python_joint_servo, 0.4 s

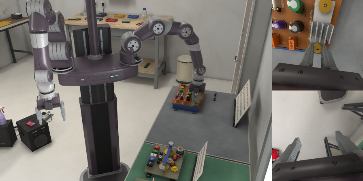R joints 16 14 33 121 0 12 -16, 320 -259 245, 0 0 -100, 0 100 0, 94. L joints 86 59 30 72 -1 19 -122, 86 606 72, 0 0 -100, 60 80 0, 23. Torso joints 918. Base. Camera 1402 -137 938, -85 22 -47, 26 97 -1
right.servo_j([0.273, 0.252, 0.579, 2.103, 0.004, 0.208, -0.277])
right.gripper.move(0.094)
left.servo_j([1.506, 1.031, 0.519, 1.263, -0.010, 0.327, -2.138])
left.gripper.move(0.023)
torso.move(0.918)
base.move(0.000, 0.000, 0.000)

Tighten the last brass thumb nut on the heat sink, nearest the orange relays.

left.servo_j([1.503, 1.030, 0.515, 1.267, -0.028, 0.330, -2.858])
left.gripper.move(0.000)
